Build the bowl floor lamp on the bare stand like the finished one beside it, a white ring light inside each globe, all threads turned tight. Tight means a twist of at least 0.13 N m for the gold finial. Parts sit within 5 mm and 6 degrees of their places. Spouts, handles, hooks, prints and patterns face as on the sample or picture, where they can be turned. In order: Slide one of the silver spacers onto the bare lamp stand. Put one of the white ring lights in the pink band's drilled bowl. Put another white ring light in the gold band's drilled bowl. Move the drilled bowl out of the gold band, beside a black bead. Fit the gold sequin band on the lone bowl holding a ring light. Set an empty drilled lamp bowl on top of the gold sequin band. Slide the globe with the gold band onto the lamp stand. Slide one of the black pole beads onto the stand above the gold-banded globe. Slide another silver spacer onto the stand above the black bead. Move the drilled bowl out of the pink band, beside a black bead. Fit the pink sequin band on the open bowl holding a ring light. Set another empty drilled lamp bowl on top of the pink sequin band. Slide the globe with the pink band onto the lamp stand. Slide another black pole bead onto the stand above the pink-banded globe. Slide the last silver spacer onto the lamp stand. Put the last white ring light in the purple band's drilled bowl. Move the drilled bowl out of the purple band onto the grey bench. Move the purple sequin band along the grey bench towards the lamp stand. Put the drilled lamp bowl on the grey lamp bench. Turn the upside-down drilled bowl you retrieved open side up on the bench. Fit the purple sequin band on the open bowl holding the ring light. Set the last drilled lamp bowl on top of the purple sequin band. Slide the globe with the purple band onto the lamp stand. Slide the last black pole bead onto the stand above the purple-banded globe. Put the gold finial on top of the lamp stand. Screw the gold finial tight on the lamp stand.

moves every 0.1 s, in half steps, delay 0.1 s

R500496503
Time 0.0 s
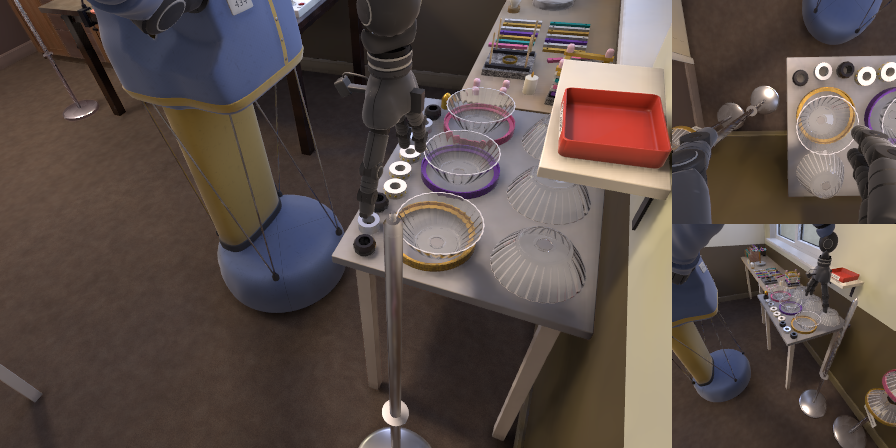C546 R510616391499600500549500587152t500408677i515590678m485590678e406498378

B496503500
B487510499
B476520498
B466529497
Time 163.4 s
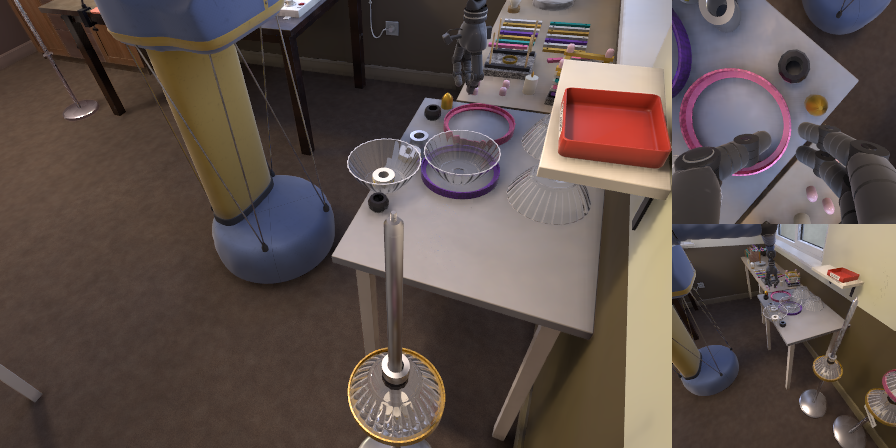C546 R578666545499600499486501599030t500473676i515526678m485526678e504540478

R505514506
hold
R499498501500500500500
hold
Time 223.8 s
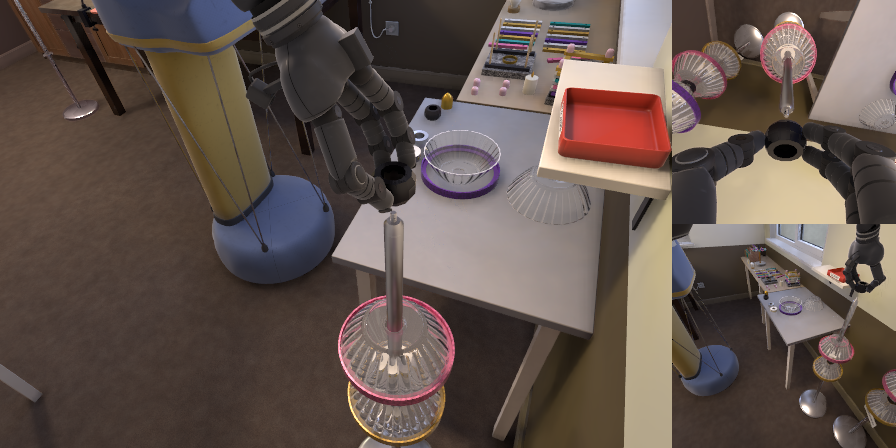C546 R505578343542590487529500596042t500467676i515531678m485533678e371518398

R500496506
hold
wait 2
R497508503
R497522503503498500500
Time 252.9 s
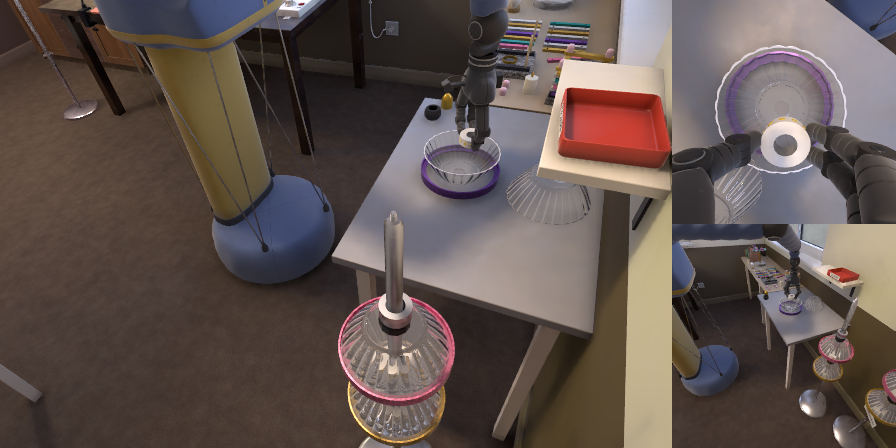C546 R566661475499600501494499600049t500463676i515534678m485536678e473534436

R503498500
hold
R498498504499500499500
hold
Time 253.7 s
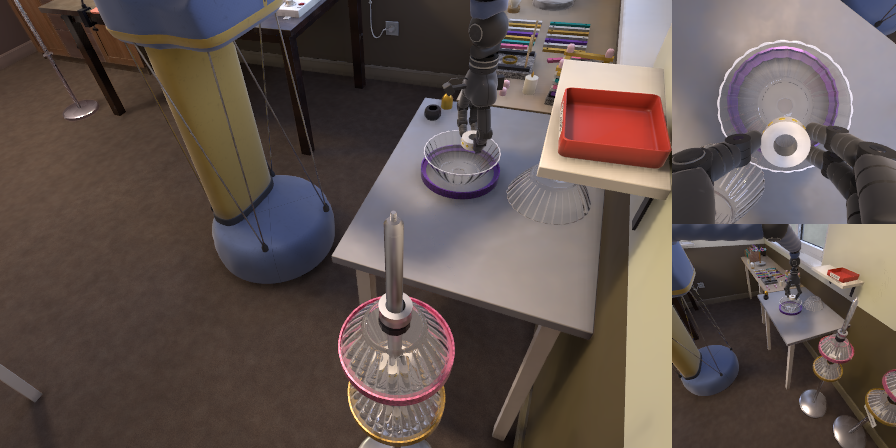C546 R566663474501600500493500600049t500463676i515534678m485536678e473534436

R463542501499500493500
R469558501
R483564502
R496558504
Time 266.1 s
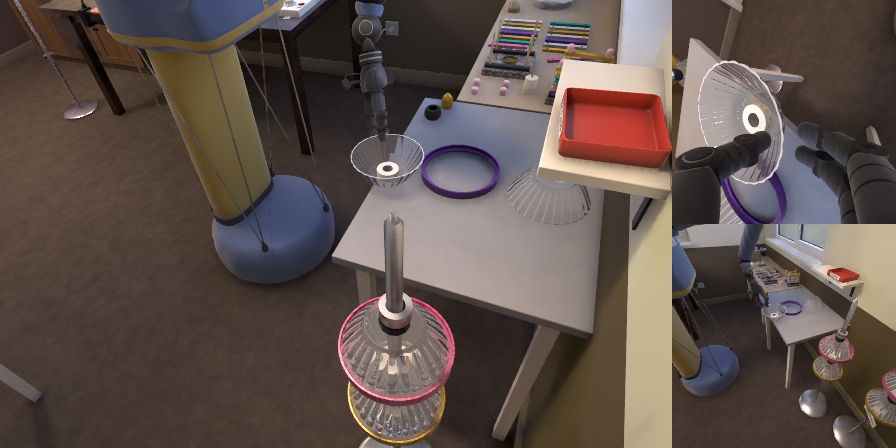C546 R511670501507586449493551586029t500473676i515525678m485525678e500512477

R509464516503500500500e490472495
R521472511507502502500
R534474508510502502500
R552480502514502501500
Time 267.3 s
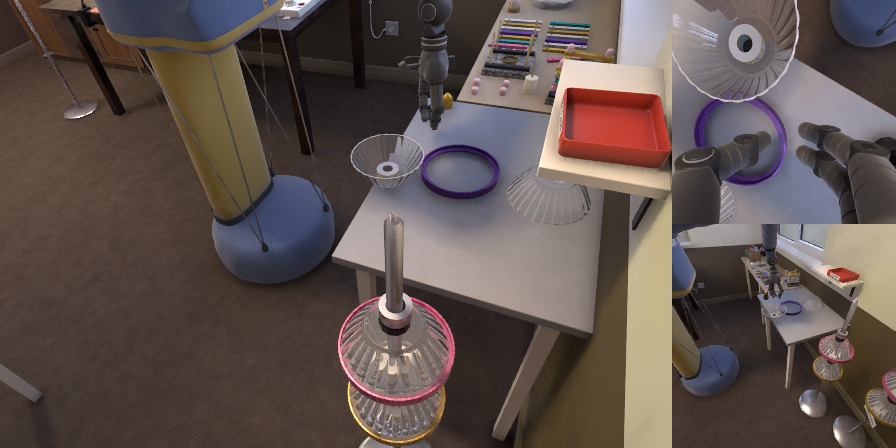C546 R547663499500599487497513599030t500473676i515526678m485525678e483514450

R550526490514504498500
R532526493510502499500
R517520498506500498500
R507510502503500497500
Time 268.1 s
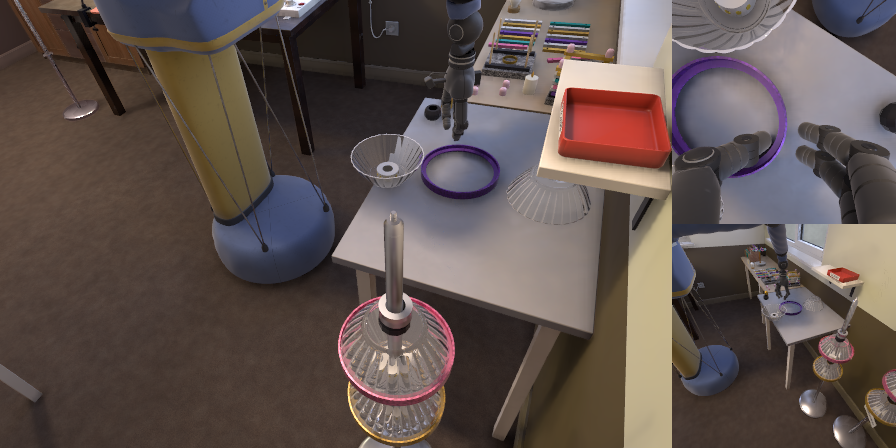C546 R560670497500600500499500600030t500473676i515526678m485525678e482524447

hold
R499510501
R499522501
R497536503e512526511
R497544503
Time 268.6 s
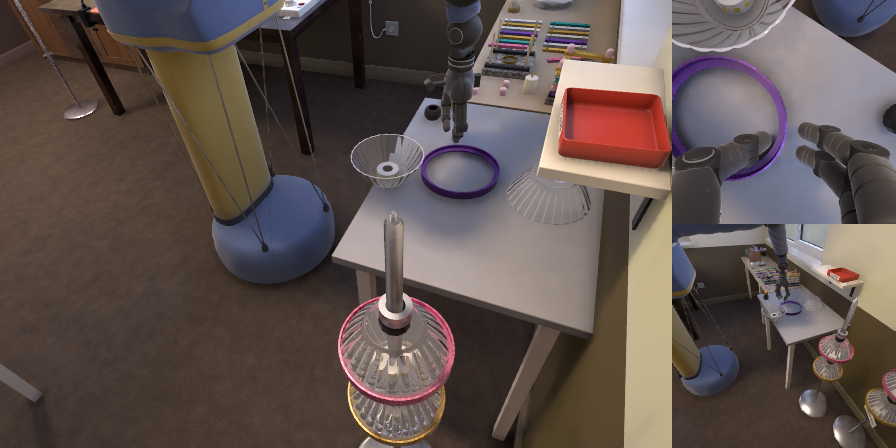C546 R560672497500600500499500600030t500473676i515526678m485525678e483526447

R499542501
R500532500
R499524501
R497518503
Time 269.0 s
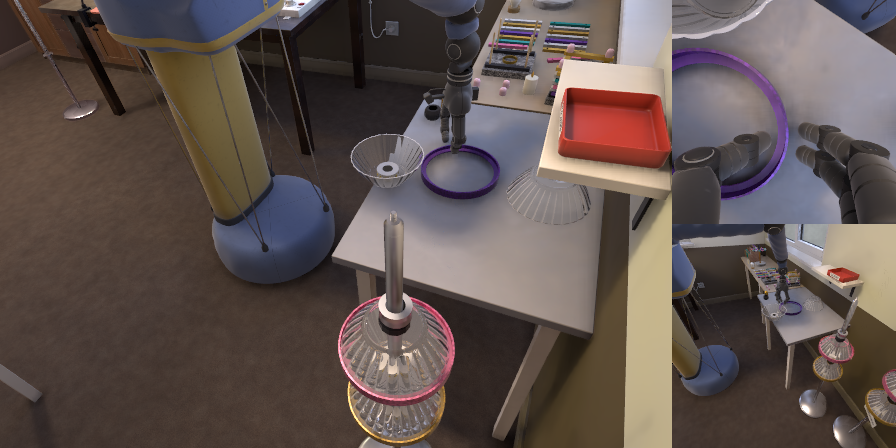C546 R560681497500600500499500600030t500473676i515526678m485525678e484531448

R499508501
hold
hold
R500498503t500504500i500496500m500495500
hold
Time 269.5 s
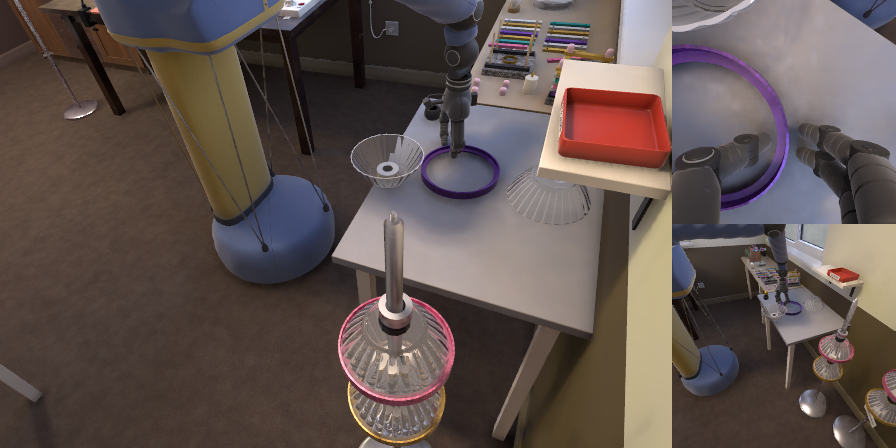C546 R559684496500600500499500600030t500473676i515526678m485525678e485533448

Rt500504500i500496500m500495500
Rt500504500i500496500m500495500
Rt500504500i500496500m500495500
Rt500504500i500496500m500495500
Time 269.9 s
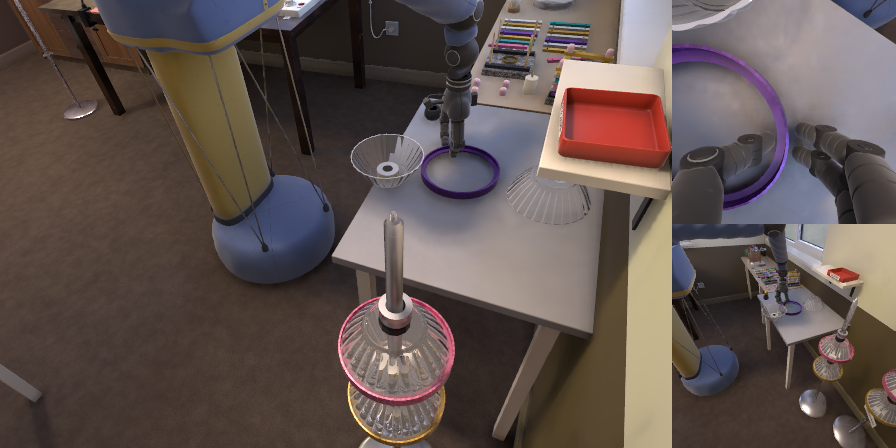C546 R559684497500600500499500600020t500478676i515521678m485520678e485534448

Rt500504500i500496500m500495500
Rt500504500i500496500m500495500
Rt500504500i500496500m500495500
Rt500499500i500496500m500500499
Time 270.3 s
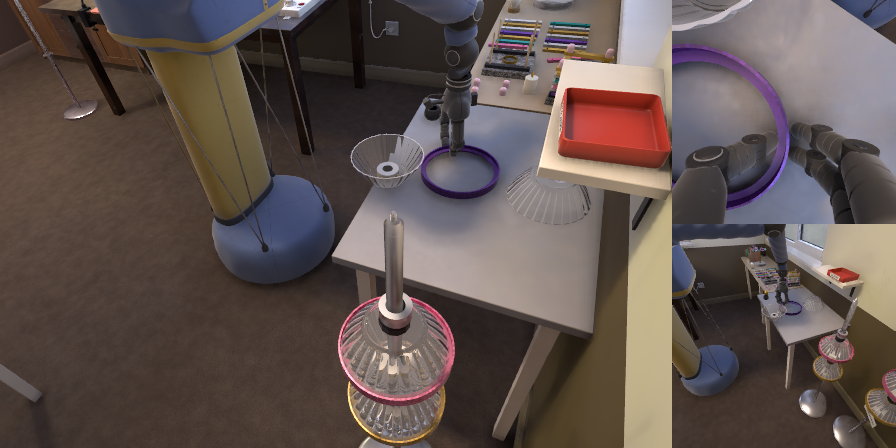C546 R559684497500600500499500600011t500482676i515517678m485515678e485534448

Ri500496500m500500499
Ri500496500
Rt500505498i500498499m500496499
Rt500516494i500491496m500488496
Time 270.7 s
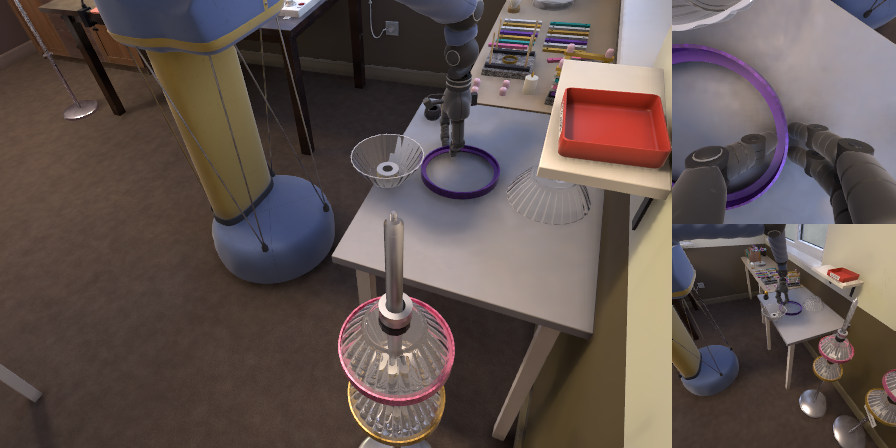C546 R559684497500600500499500600011t500481677i515513678m485515678e485534448

Rt500526488i500483492m500481492
Rt500527486i500480490m500479490
Rt500525487i500479490m500478490
hold
Rt500522489m500477489
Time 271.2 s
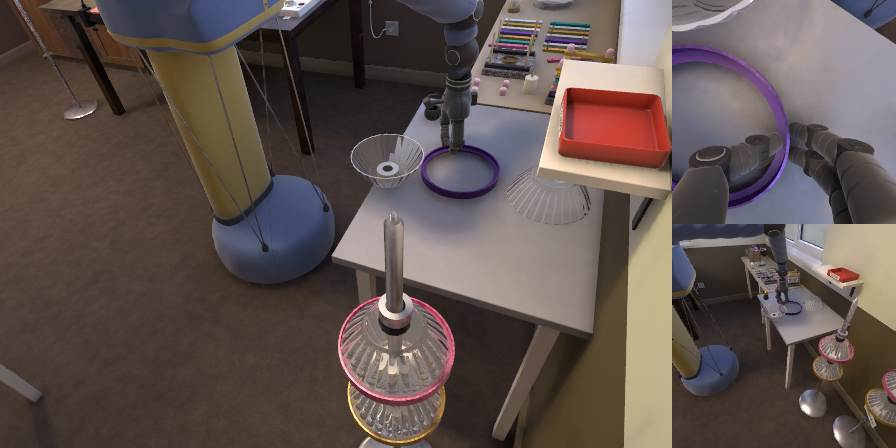C546 R559684497500600500499500600004t500487674i515513678m485513678e485533449

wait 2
R500494503496500501500
R498486504490500501500
R500476506484500500500
R499468508479500500500
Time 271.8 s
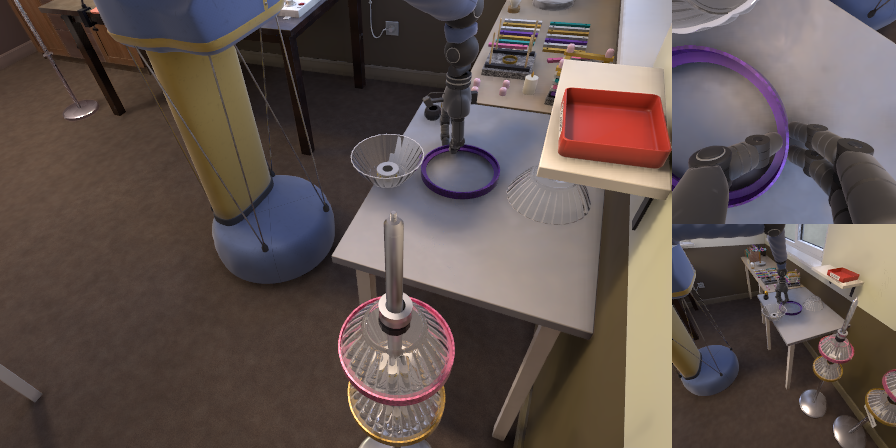C546 R559683496500600496499504600003t500487674i515512677m485513678e486532451

R498464507482500500500
R498462507487500501500i500482491m500481491
R494454502t500521489i500482491m500481491e504468510
R486442505497500500500e493460498
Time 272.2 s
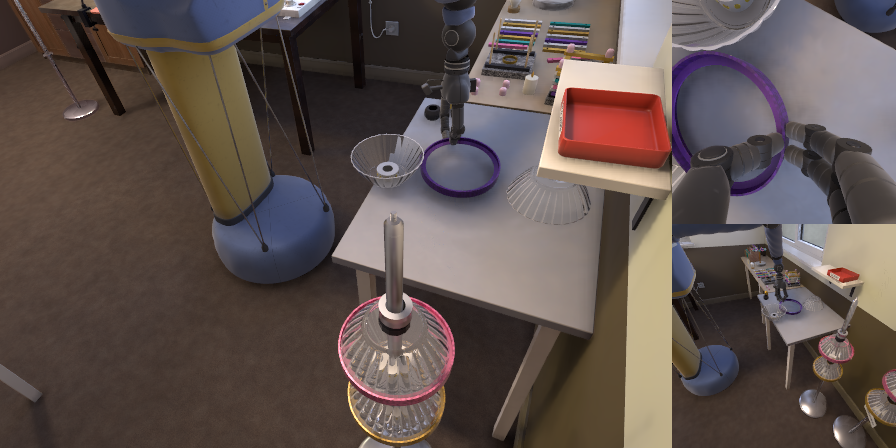C546 R559676497500599484499516599000t500489673i515510677m485511677e490526457

R473424505e481446487
R458412507e472440480
R446406508e463434474
R434408510e459436472
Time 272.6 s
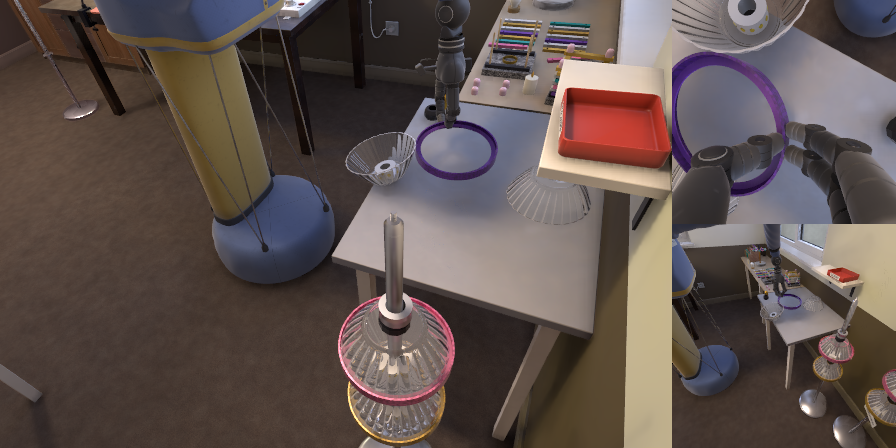C546 R554662498501598483499517598000t500490673i515510677m485511677e486514454

R426416510e455442470
R420428509e455450470
R419456508e461468471
R425486505e472488474
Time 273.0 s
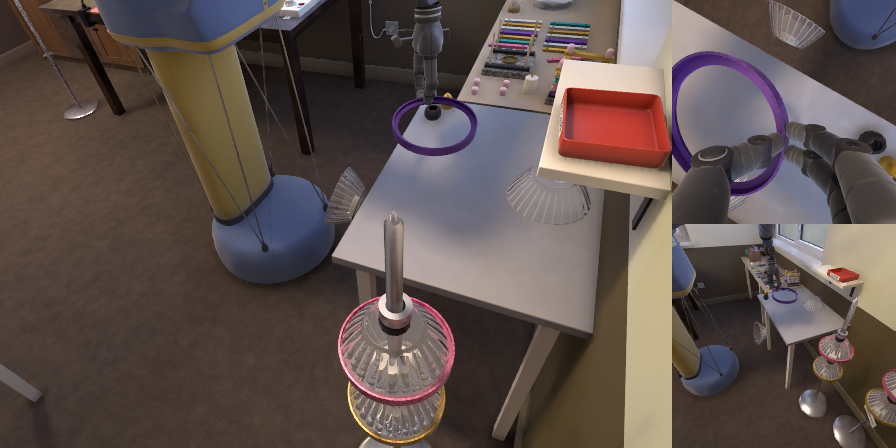C546 R539644499502598483499517598000t500490673i515510677m485511677e476500447

R430522506
R436544506
R439554509
R441550509500500503500
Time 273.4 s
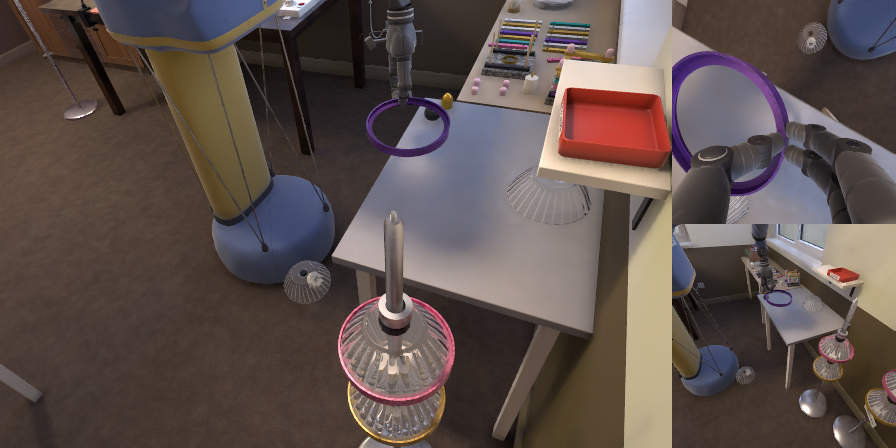C546 R524647500501598483499517598000t500490673i515510677m485511677e471501442

R454532508
R464516508e496512493
R481502506
hold
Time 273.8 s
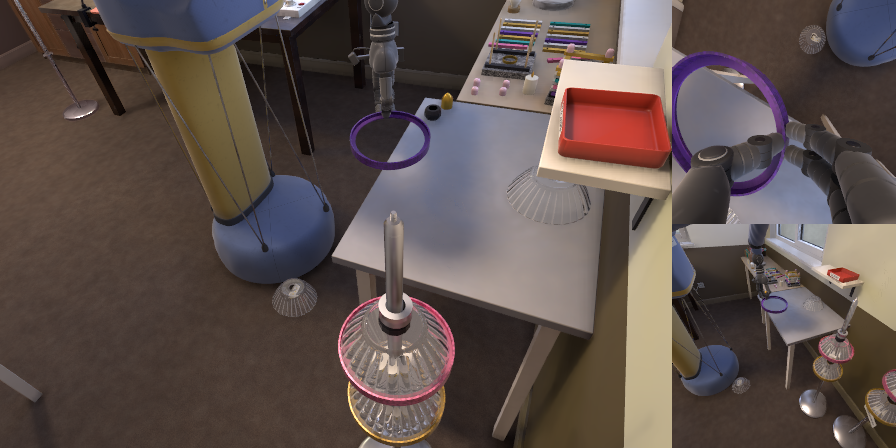C546 R514655501500599483499517599000t500490673i515510677m485511677e471506440

hold
R500498503
hold
hold
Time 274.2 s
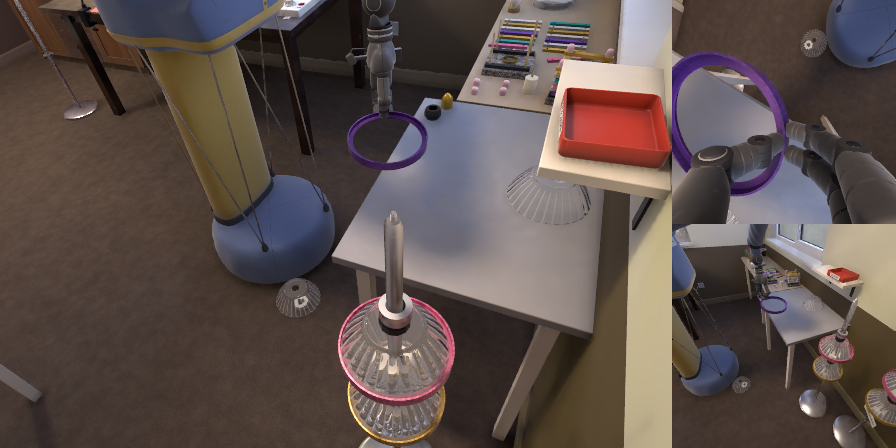C546 R513655501500599483499517599000t500490673i515510677m485511677e471506440

hold
R502502490
R504508475499498499500
R509518450497496500500
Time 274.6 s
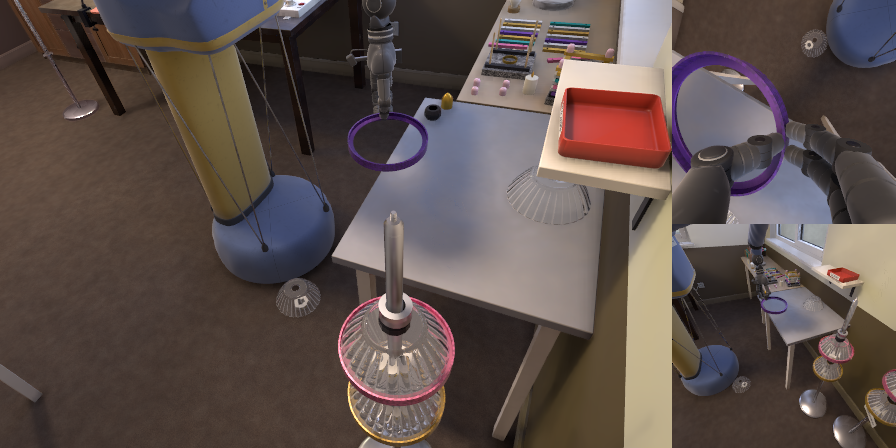C546 R513656499500599483499517599000t500490673i515510677m485511677e471506440

R513526427496492498500e462548451
R516530409495488497500e450556440
R515532399495486497500e448550444
R518528396493486498500e443552444
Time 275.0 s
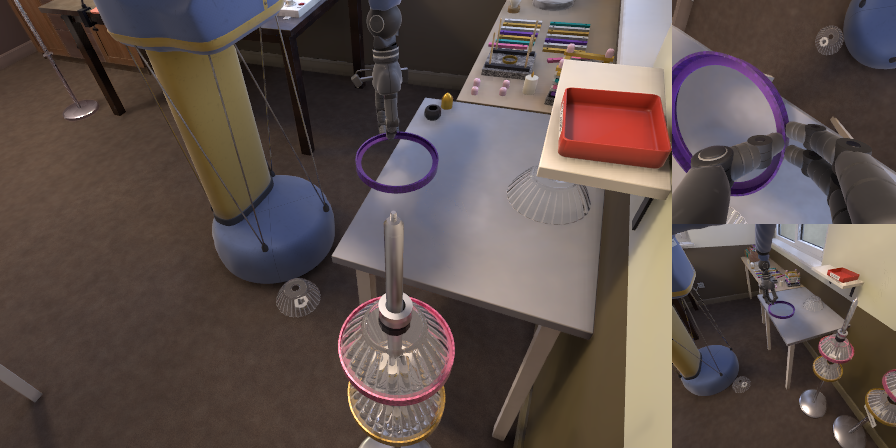C546 R517662483502598481492520598000t500490673i515510677m485511677e463514431

R518526396493484498500e445552450
R518524396492484497500e451532460
R521520396492484497500e445534458
R516526409495488497500e445556458
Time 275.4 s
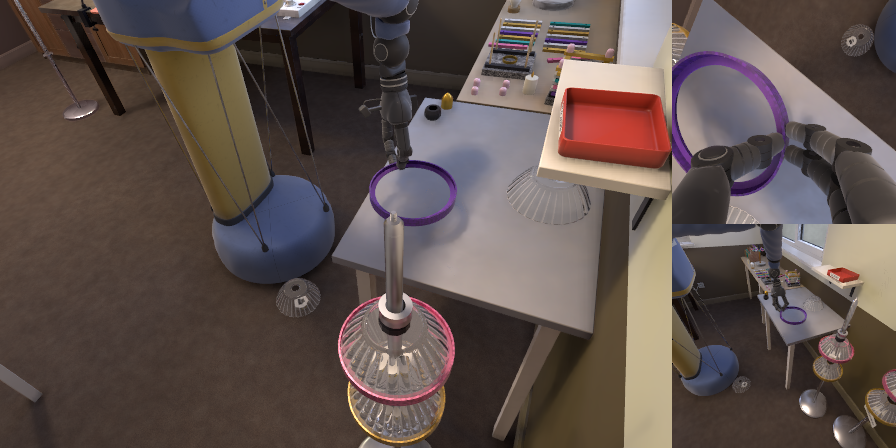C546 R521668460505597477482524595000t500490673i515510677m485511677e452522421

R510532424495490497500
R509534447495492497500
R506540468496494498500
R505540485
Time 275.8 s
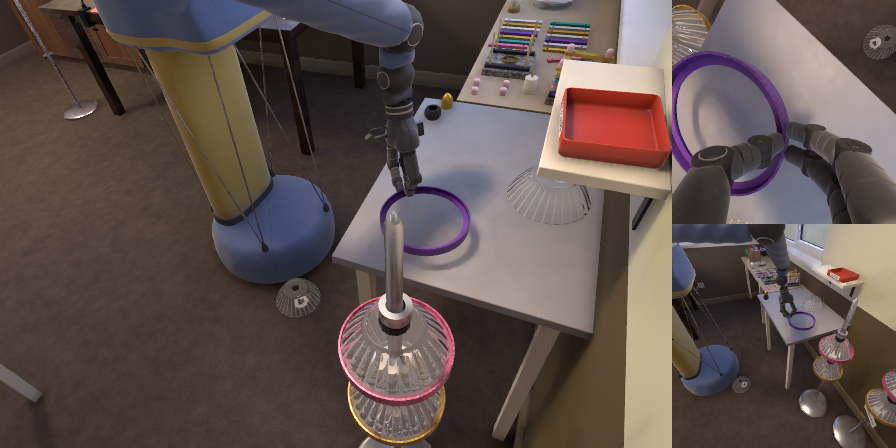C546 R524676445508596475475526593000t500490673i515510677m485511677e444530415

R500536494
R499526501t500520490i500481491m500480490
R498516504t500515493i500486493m500485493
R500506503t500505498i500495498m500495498
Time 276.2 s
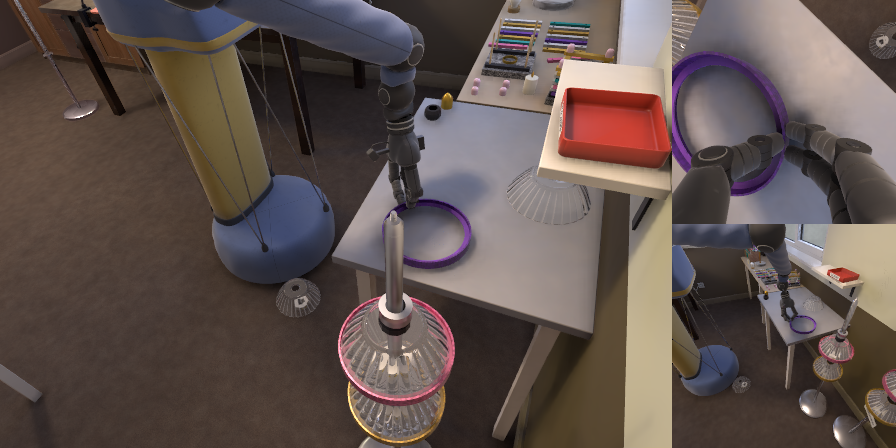C546 R524683443508596474475527593000t500490674i515510677m485511677e445536414

Rt500499500i500501500m500501500
Rt500498500i500502500m500502500
Rt500497500i500503500m500503500
Rt500496500i500504500m500504500
Rt500488501i500511500m500510500
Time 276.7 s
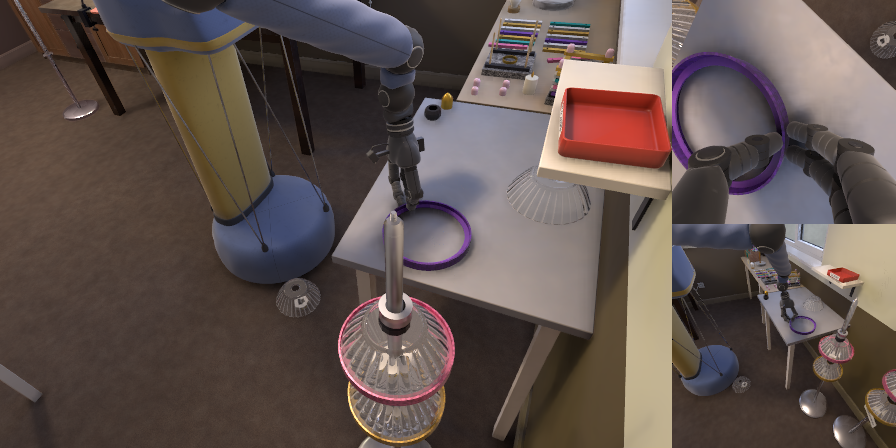C546 R524684443509596474475527593004t500487674i515513677m485514677e445537414

Rt500489502i500510501m500510501
Ri500508501
Ri500505501
Rt500498501m500503501
Ri500504501
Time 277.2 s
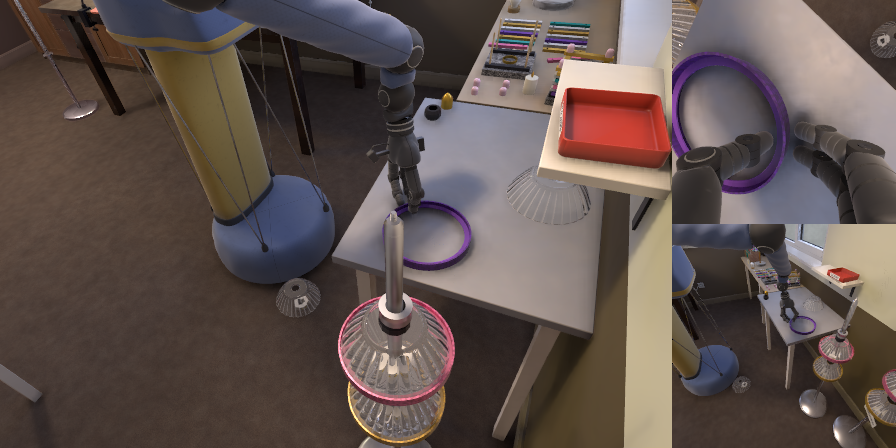C546 R524683443509596474475527593025t500475676i515522678m485523678e445537414

R498496504i500505501m500503501
R498494504m500504500
R499494501
R499494501i500503501m500501500
R500494503m500499500
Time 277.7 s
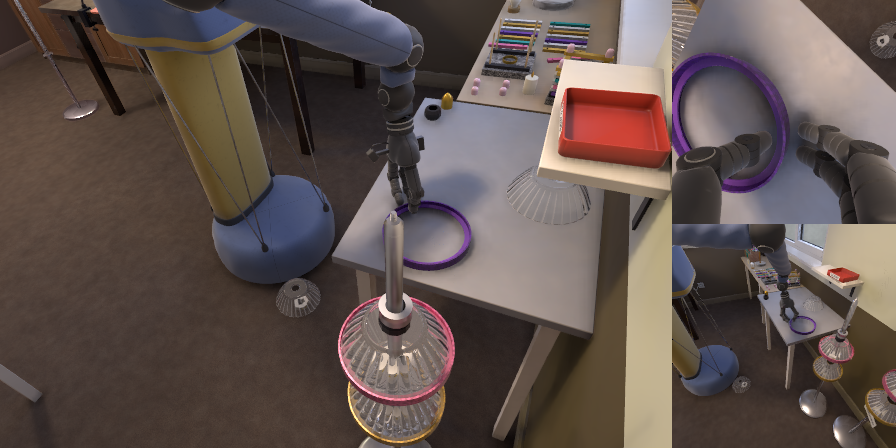C546 R524683443509596474475527593029t500474677i515526678m485526678e445536414

R500494503i500499500
R500494503
R499494501i500498499
hold
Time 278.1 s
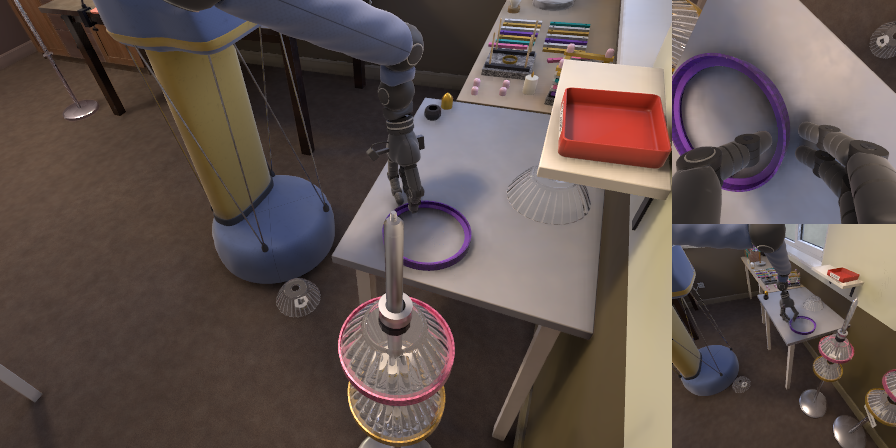C546 R524682443509596474475527593029t500474677i515526679m485525678e445536414

hold
hold
R500484503
R498470504e497480500
R496454504500498500500
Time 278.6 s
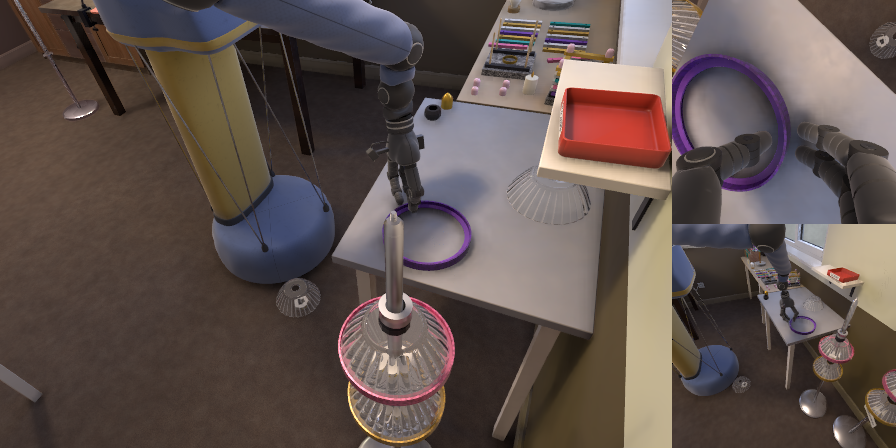C546 R524681443509596474475527593028t500474677i515525678m485525678e444535414

R490446506t500495500i500504500m500504500
R474454510504494502500t500489500i500511500m500511500
R455472516505490503500m500510500
R435488520508486503500
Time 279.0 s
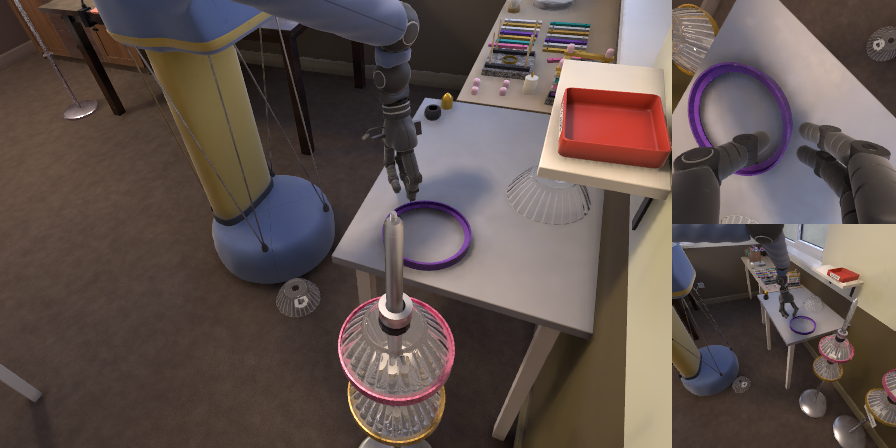C546 R521672444509597476473526593036t500470677i515528678m485528678e440529412

R416494526511480506500
R405496531514478507500e405528459
R397496535514476507500e398532460
R393500533514476509500e408520469
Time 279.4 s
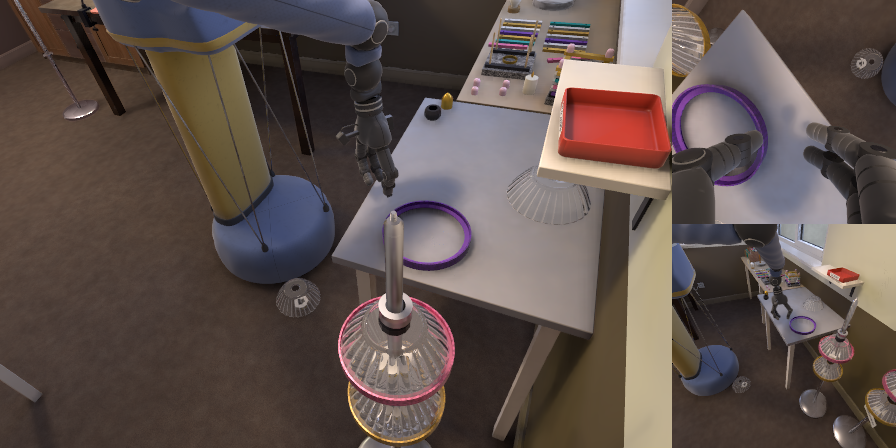C546 R505670449509598484460518590050t500463677i515536678m485535678e425530406

R396500533512476511500e421506477
R400508535512474511500e427514481
R401522536511474509500e436522485
R407540537508472509500e446530487
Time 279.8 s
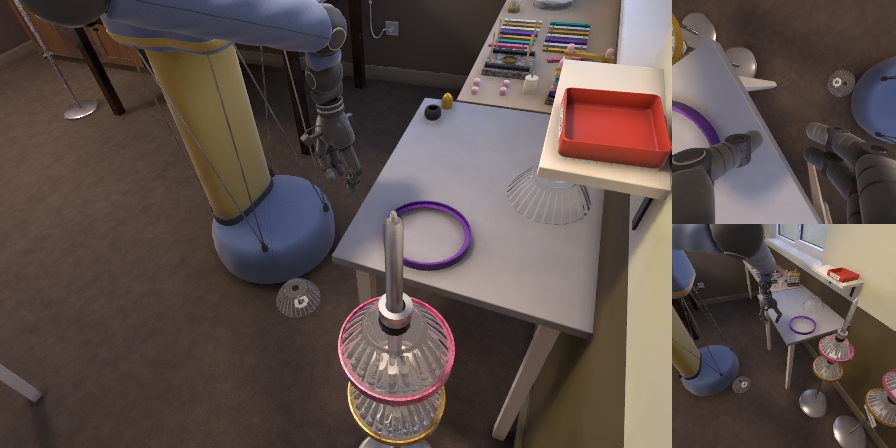C546 R483671456505600494443508582050t500463677i515536678m485535678e407532400

R417552536507472507500e464536492
R426570534507472507500e478546493
R437580534505472506500e489552496
R447586531503474503500e500556503
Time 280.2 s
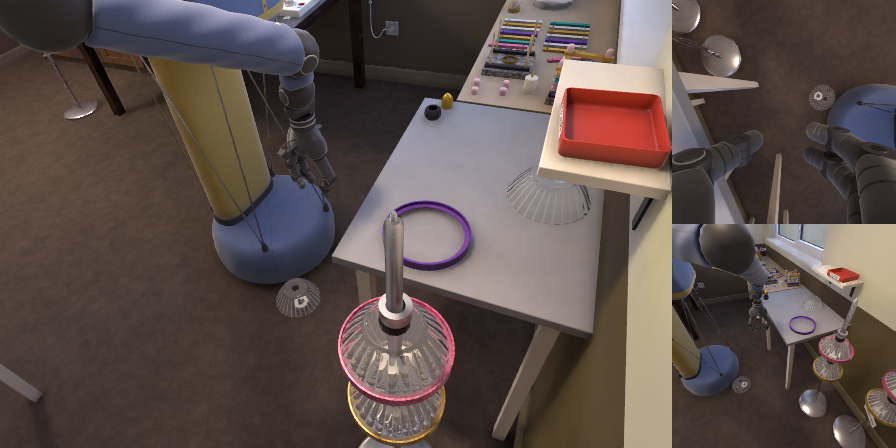C546 R464683464500600500427500568050t500463677i515536678m485535678e400540398

R450592531501476501500e503560503
R453590531501474501500
R453592531501474501500
R451594532501474501500
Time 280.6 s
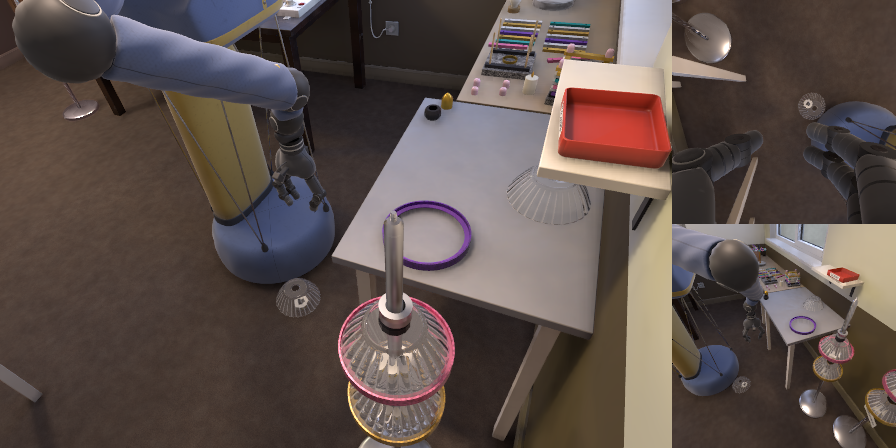C546 R453702470498600501415497553050t500463677i515536678m485535678e402552399

R451590532501474501500e506566510
R450588537501474501500e513562512
R449586539501474501500e513564515
R449584542501472501500e513566518
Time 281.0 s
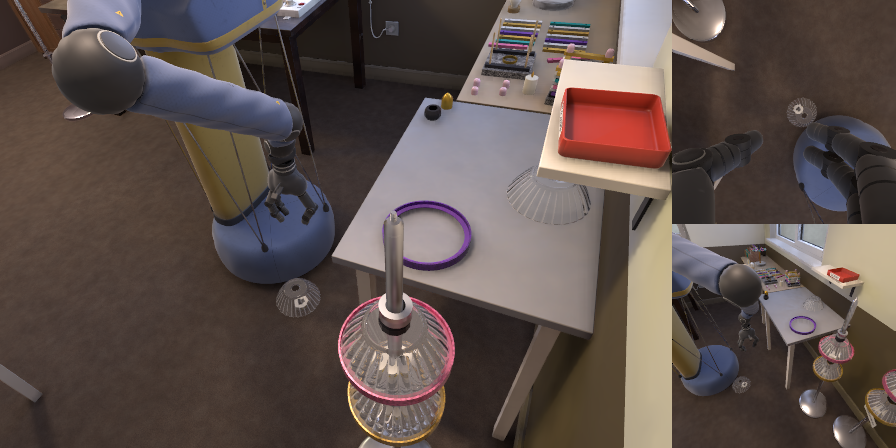C546 R443723477495600502407495535050t500463677i515536678m485535678e406566402

R449582545501472501500e516568521
R446580548500472503500e521570524
R446578550500472503500e522572528
R446574553500472503500e525572531
